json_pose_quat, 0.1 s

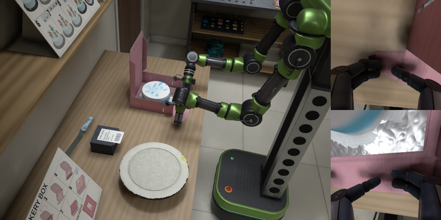R 531 -39 4, 0 20 -98, 2 -98 -20, 20, tips 0 -19 129, 12 18 130, -12 18 130. L 524 160 3, 1 4 -100, 3 -100 -4, 20, tips 0 19 129, 12 -18 130, -12 -18 131. Base. Camera 360 1401 1221, 14 -72 -68, -97 -24 5
{"right": {"position": [0.531, -0.039, 0.004], "rotation": [0.099, -0.995, -0.012, 0.000], "gripper": 0.020, "thumb": [0.000, -0.019, 0.129], "index": [0.012, 0.018, 0.130], "middle": [-0.012, 0.018, 0.130]}, "left": {"position": [0.524, 0.160, 0.003], "rotation": [0.021, -1.000, -0.014, -0.004], "gripper": 0.020, "thumb": [0.000, 0.019, 0.129], "index": [0.012, -0.018, 0.130], "middle": [-0.012, -0.018, 0.131]}, "base": [0.000, 0.000, 0.000]}

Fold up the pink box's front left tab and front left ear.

{"right": {"position": [0.529, -0.041, -0.005], "rotation": [0.104, -0.994, -0.013, 0.005], "gripper": 0.028, "index": [0.012, 0.026, 0.135], "middle": [-0.012, 0.027, 0.135]}, "left": {"position": [0.523, 0.158, -0.002], "rotation": [0.000, -1.000, -0.014, -0.001], "gripper": 0.028, "thumb": [0.000, 0.027, 0.134]}}
